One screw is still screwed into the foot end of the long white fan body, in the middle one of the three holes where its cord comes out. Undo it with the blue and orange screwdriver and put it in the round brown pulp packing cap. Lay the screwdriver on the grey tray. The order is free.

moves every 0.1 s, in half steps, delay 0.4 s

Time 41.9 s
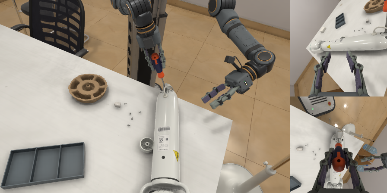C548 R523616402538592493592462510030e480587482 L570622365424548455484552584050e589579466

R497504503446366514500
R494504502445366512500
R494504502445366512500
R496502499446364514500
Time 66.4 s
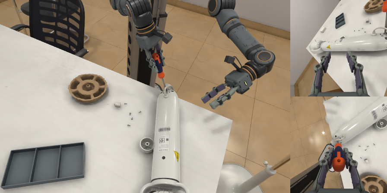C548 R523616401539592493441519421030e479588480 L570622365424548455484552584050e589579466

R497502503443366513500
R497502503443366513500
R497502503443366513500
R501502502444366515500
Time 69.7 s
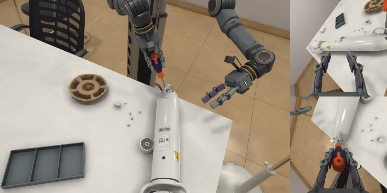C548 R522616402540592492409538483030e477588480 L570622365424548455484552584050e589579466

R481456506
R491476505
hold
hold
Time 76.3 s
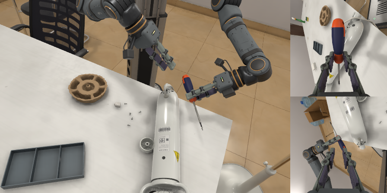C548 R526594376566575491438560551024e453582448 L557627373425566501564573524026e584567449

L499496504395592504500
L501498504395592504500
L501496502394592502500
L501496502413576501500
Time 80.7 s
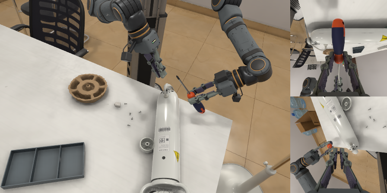C548 R521606378548586486434547559007e461586454 L557627373425566502493495400026e585567449

R377560543493504533500 L501496502550454500500
R375556544493502533500 L501496504570436498500
R374554546493500531500 L501498504581430499500
R372550547495496531500 L501498504583428498500
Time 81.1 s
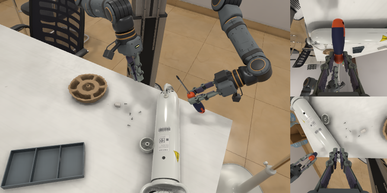C548 R502617384528594481431534564007e447583462 L557627373425566502494496400026e585567449

R371546545495492531500 L501498502583428498500
R371544543493488531500 L501498504582426496500
R372542540493484531500 L501496504582426496500
R377542535493478531500 L501496504583426498500
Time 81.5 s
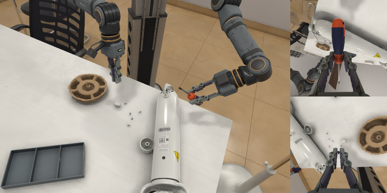C548 R481627391510597477426523563007e428570468 L557627373425566502527533410026e585567449

R387540528495472531500 L501498504583428498500
R415538515497472526500 L502498501583428498500
R443532505498476520500 L502498501583428498500
R473520500499484511500 L503496503583426498500
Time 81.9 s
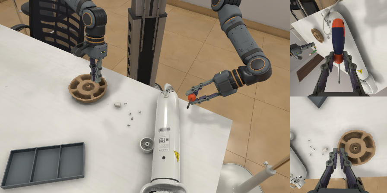C548 R460635397495596473419512558007e410547464 L557627373425566501558566451026e585567449

L501496504579430499500
R499500502 L501496504558450499500
L501498504
L501498502510490499500
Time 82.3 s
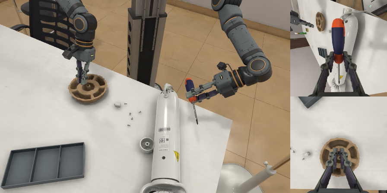C548 R447641399487594470410502545007e407537460 L557627372425566502566574511026e585567449

hold
hold
L501496504500500500500
hold
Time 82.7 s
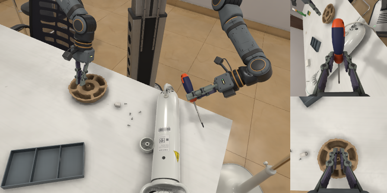C548 R446642399486594469409501542007e407540462 L557627373425566502558564550026e585567448

hold
L501498504
hold
hold
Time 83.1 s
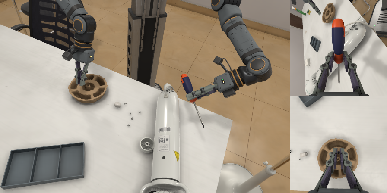C548 R446642399486594469409501542007e407540462 L557627373425566501558564551026e585567449

R501496504
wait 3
R489520484
R481542470
R480556466498498501500
R489552478498498501500
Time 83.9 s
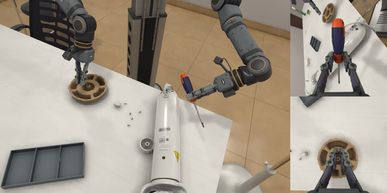C548 R446642399486594469409501542007e407540462 L557627373425566502558564551026e585567449

R497534490
R499516498498500501511
R501504502
hold
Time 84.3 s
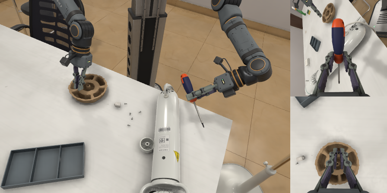C548 R443647395486594470409501542007e411549468 L557627373425566502558564551026e585567449

hold
hold
hold
hold
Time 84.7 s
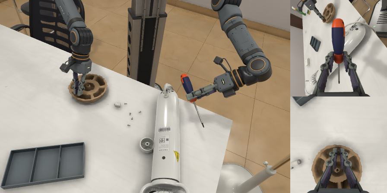C548 R443652394486594469409501542011e416556472 L557627373425566502558564551026e585567449

hold
hold
hold
hold
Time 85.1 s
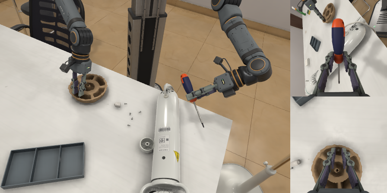C548 R443652394486594469409501542018e416556472 L557627373425566502558564551026e585567449

hold
hold
R501476502500504500500
R502456501501510496500
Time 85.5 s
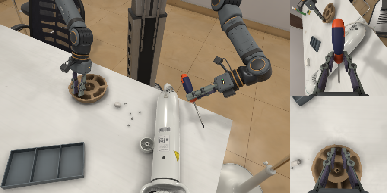C548 R443652394486594469409501542018e416556472 L557627373425566502558564551026e585567449

R505450503500522492500
R507460502500534485500
R511472503499542484500
R517476501501546481537
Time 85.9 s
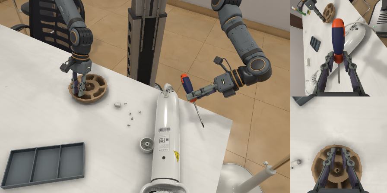C548 R443652394486594469409501542018e416556472 L557627373425566502558564551026e585567449

R521476502501546481500
R525474501500546479500
R529474500500546479500
R534474500502546479500
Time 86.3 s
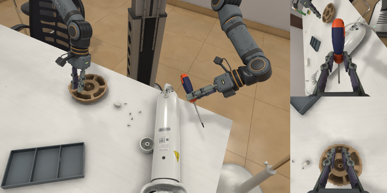C548 R444645394487595471417506556018e410546464 L557627373425566502558564551026e585567449

R537474499502546479500
R541472498502546480500
R546472499504546480500
R550470500504546480500
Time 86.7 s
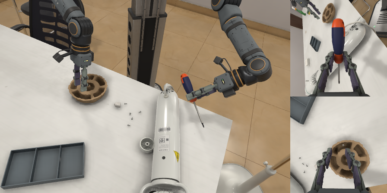C548 R447641393491596474436515575048e408542460 L557627373425566502558564551026e585567449

R552470499504546480500
R556470498504546478500
R560472497506546477500
R563472496508544477500
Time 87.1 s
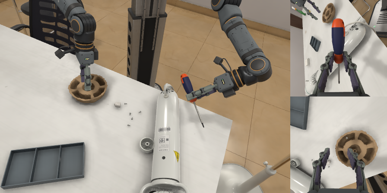C548 R454637393496597477460519589055e408541458 L557627373425566502558564551026e585567449

R566472497508544479500
R568470496508544479500
R570470498510544478500
R574470497510544478500
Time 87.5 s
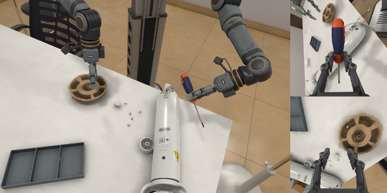C548 R462633392502598480487520597055e410546458 L557627373425566502558564551026e585567449

R576470496512544478500
R577470494512544478500
R578470495514544477500
R580470495514542477500
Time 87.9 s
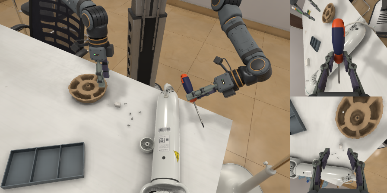C548 R473629391509598484514515598055e416557461 L557627373425566502558564551026e585567449

R580470497516542476500
R582470494516542476500
R582472496518542478500
R584472496518540478500
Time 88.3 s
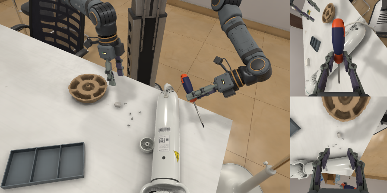C548 R486624390518598487539505592055e427569463 L557627373425566502558564551026e585567449

R582472496520540477500
R582472496520538477500
R580474497522538477500
R580476495524538476500
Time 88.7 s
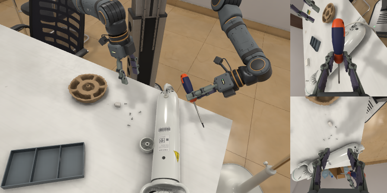C548 R499620389528596491560490580055e440579462 L557627373425566502558564551026e585567449

R576478496526538475500
R574478497526536475500
R573480499529534477500
R569482500529532477500
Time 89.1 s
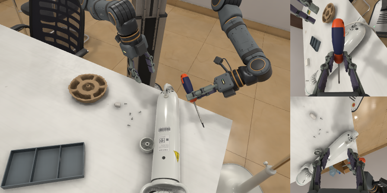C548 R512616388538592495573473563055e455585461 L557627373425566502558564551026e585567449

R565484499531532478500
R560486499533532478500
R554488500535530477500
R549496504535528477500
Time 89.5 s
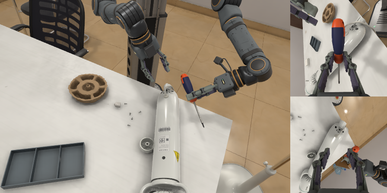C548 R524613387549587499579455541055e466588459 L557627373425566502558564551026e585567449

R552512505530522481500
R557532508523516487500
R559546509
R557548510505504496500
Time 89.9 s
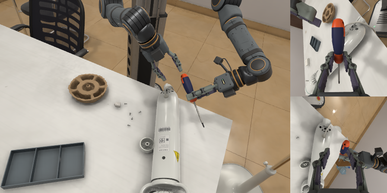C548 R535611387560580505578440517055e473588457 L557627373425566502558564551026e585567449

R540534509
R521518506
hold
hold
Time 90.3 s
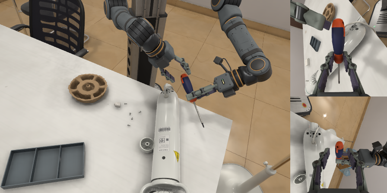C548 R543615387567573510574432499055e479588457 L557627373425566502558564551026e585567449

hold
hold
hold
hold
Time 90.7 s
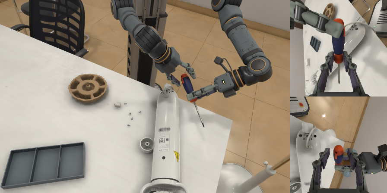C548 R549619388568573510573432499055e484588459 L557627373425566502558564551026e585567449

R498498501
hold
hold
hold
hold
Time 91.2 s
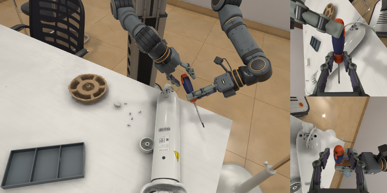C548 R548619388568573510573432499055e484588459 L557627373425566502558564551026e585567449

R501500502500500500460
R501498502500500500460
R499498502500500500460
R499498502500500500460
R499498502500500500465
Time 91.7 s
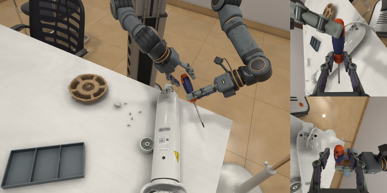C548 R548619388568573510573432499055e484588459 L557627373425566502558564551026e585567449

hold
hold
hold
hold
